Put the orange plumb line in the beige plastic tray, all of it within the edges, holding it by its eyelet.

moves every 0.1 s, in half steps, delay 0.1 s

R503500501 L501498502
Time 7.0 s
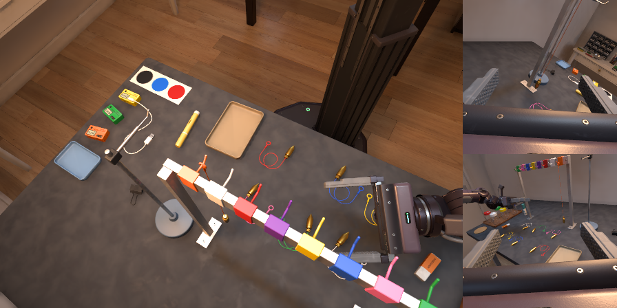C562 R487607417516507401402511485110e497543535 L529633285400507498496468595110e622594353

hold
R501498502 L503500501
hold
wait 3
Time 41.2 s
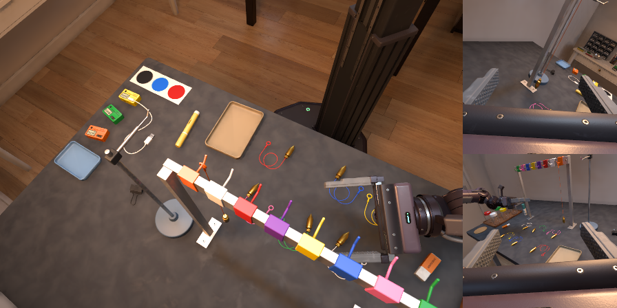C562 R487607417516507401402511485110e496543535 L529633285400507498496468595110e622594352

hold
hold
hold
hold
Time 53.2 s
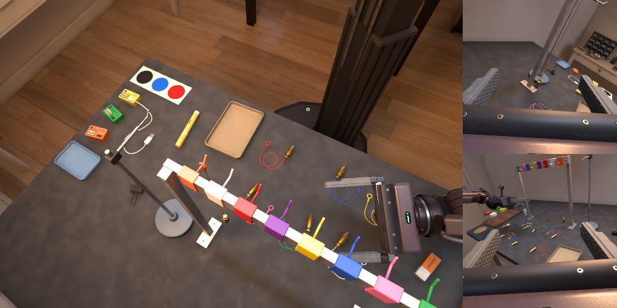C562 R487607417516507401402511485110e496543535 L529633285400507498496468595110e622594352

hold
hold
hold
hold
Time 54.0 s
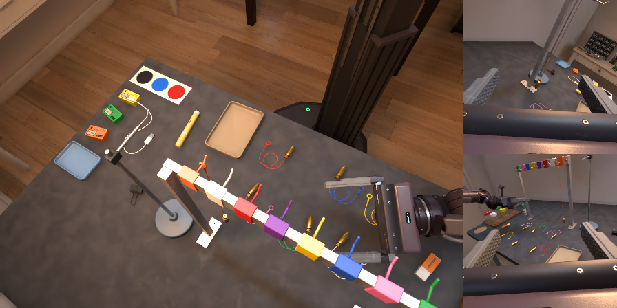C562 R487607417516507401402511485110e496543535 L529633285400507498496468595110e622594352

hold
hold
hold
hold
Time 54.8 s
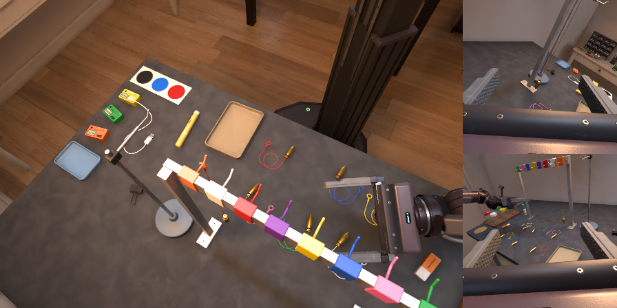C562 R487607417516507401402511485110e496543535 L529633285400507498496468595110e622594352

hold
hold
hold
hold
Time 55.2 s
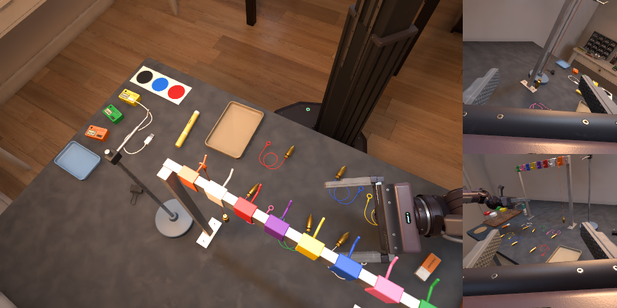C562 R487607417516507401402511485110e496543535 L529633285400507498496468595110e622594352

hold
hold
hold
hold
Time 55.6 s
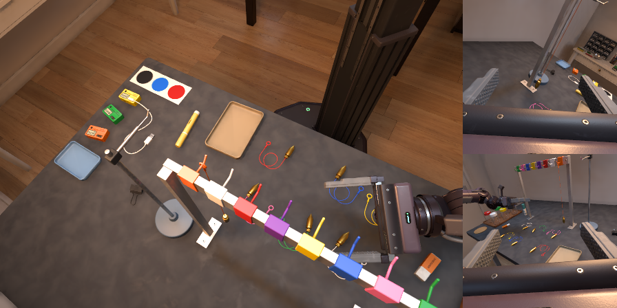C562 R487607417516507401402511485110e496543535 L529633285400507498496468595110e622594352

hold
hold
hold
hold
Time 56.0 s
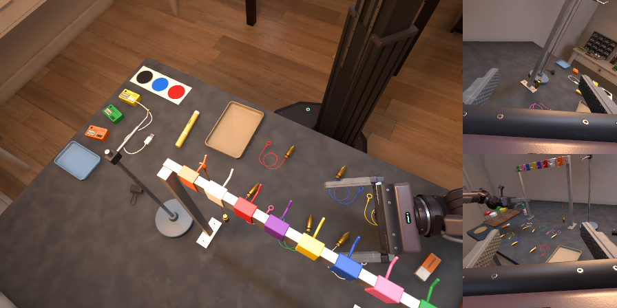C562 R487607417516507401402511485110e496543535 L529633285400507498496468595110e622594352

hold
hold
hold
hold
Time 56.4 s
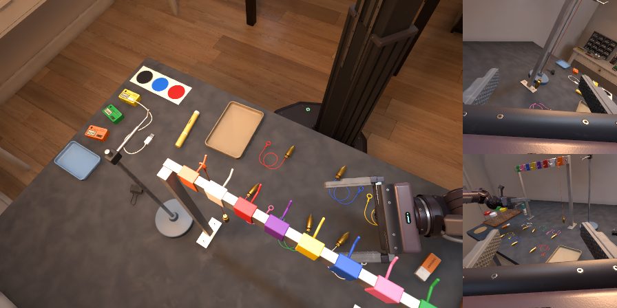C562 R487607417516507401402511485110e496543535 L529633285400507498496468595110e622594352

hold
hold
hold
hold
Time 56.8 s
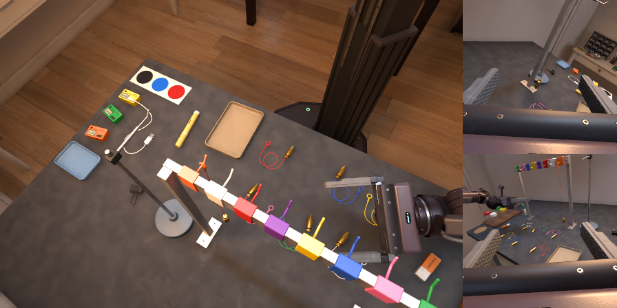C562 R487607417516507401402511485110e496543535 L529633285400507498496468595110e622594352

hold
hold
hold
hold
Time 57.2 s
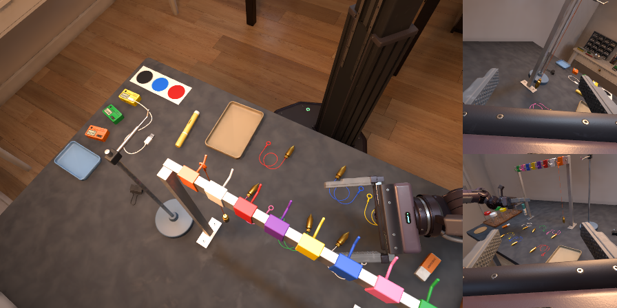C562 R487607417516507401402511485110e496543535 L529633285400507498496468595110e622594352

hold
hold
hold
hold
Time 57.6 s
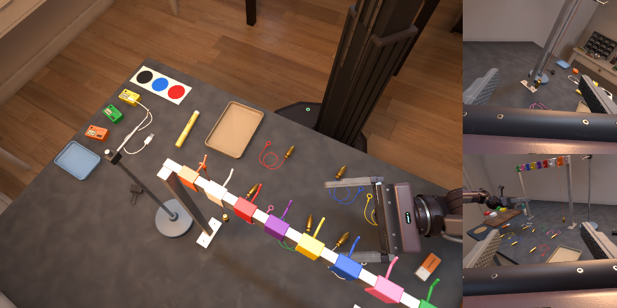C562 R487607417516507401402511485110e496543535 L529633285400507498496468595110e622594352

hold
hold
hold
hold
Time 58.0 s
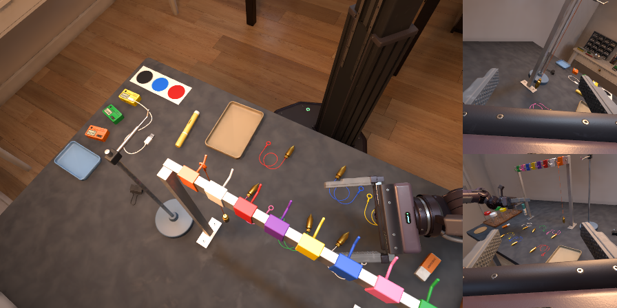C562 R487607417516507401402511485110e496543535 L529633285400507498496468595110e622594352

hold
hold
hold
hold
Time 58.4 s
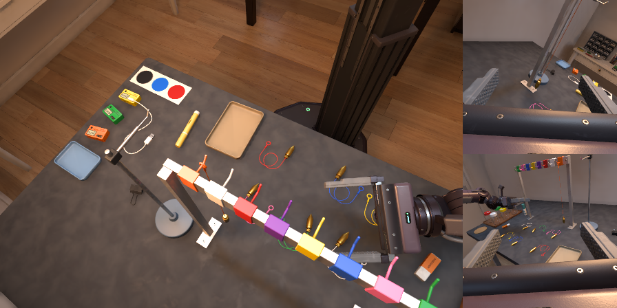C562 R487607417516507401402511485110e496543535 L529633285400507498496468595110e622594352

hold
hold
hold
hold
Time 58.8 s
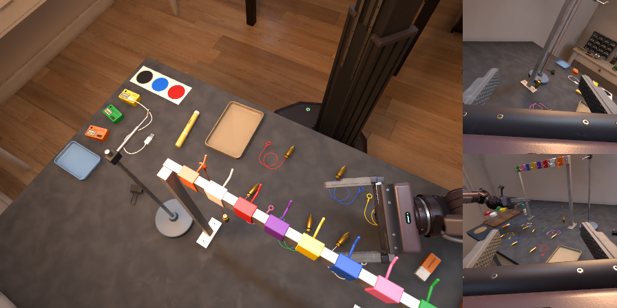C562 R487607417516507401402511485110e496543535 L529633285400507498496468595110e622594352

hold
hold
hold
hold
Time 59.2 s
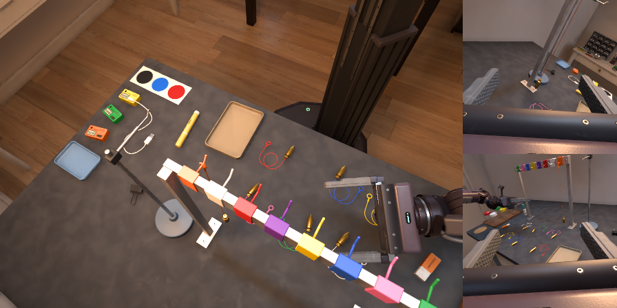C562 R487607417516507401402511485110e496543535 L529633285400507498496468595110e622594352

hold
hold
hold
hold
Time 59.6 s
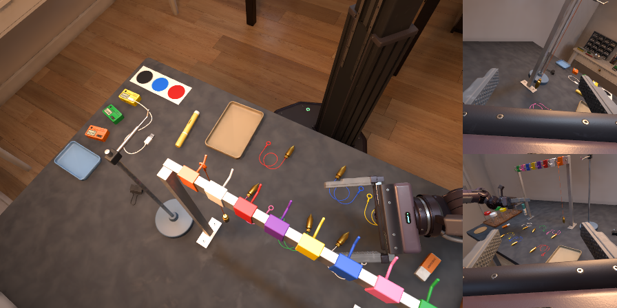C562 R487607417516507401402511485110e496543535 L529633285400507498496468595110e622594352

hold
hold
hold
hold
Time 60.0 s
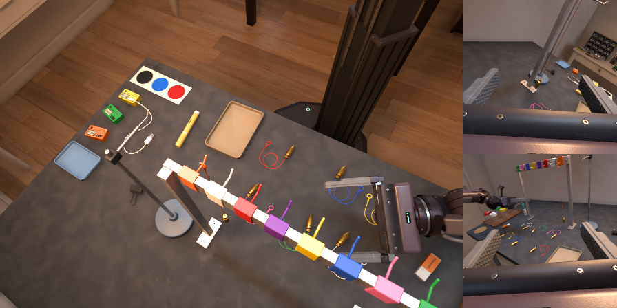C562 R487607417516507401402511485110e496543535 L529633285400507498496468595110e622594352

hold
hold
hold
hold
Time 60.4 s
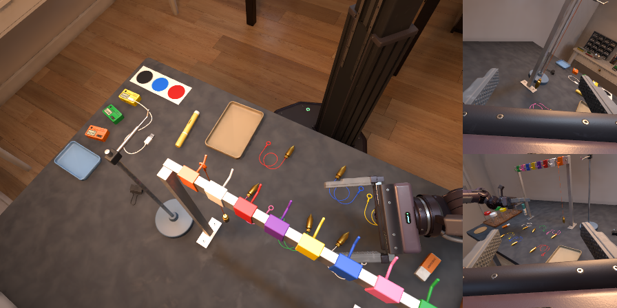C562 R487607417516507401402511485110e496543535 L529633285400507498496468595110e622594352

hold
hold
hold
hold
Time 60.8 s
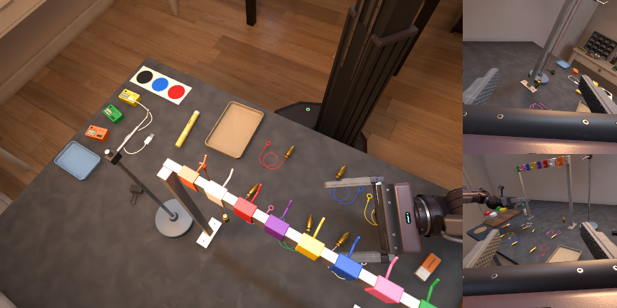C562 R487607417516507401402511485110e496543535 L529633285400507498496468595110e622594352

hold
hold
hold
hold
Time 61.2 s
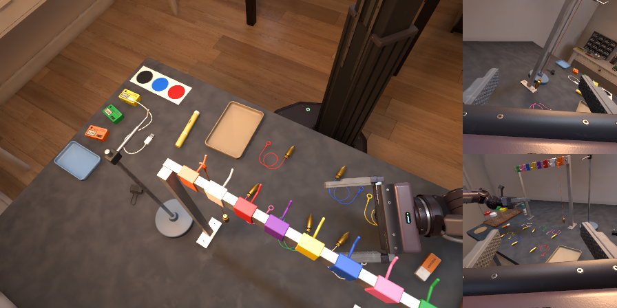C562 R487607417516507401402511485110e496543535 L529633285400507498496468595110e622594352

hold
hold
hold
hold
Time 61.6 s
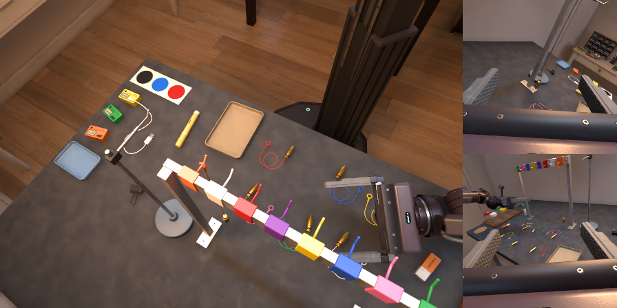C562 R487607417516507401402511485110e496543535 L529633285400507498496468595110e622594352

hold
hold
hold
hold
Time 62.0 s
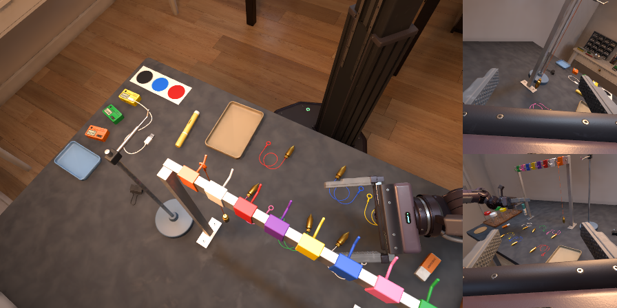C562 R487607417516507401402511485110e496543535 L529633285400507498496468595110e622594352

hold
R503494501 L501494502
R503482501e500484500 L500482500e500484500
R501466502e500468500 L502466499e500466500
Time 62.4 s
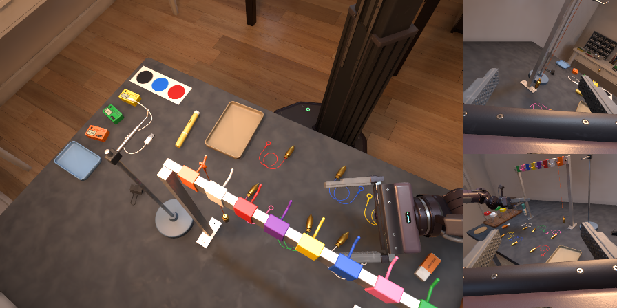C562 R487606417516507401402511485110e496541535 L529632285400507499496468595110e622593353

R501454502e499454498 L503452501e501458502
R503452501e497452499 L503452501e502458503
R503456501e497456499 L501456502e501460502
R501462502e500462500 L501460502e500462500
